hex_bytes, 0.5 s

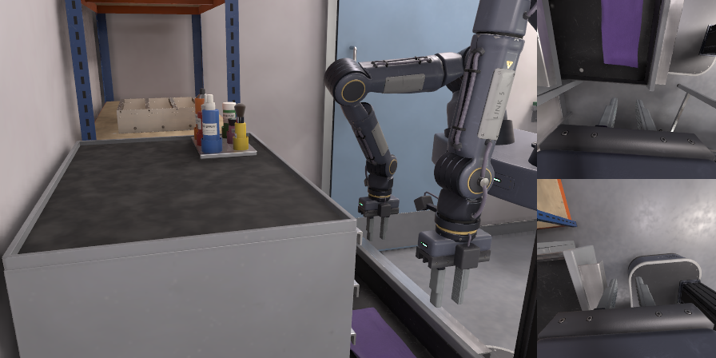R 326 565 1267, 0 100 0, 97 0 25, 32. L 310 427 696, 0 100 0, 97 0 25, 32. Base. Camera 1216, 0 29 96, 100 0 0

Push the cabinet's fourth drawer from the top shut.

80576B8248537F47E4B5D800800800800800800B5D800800800
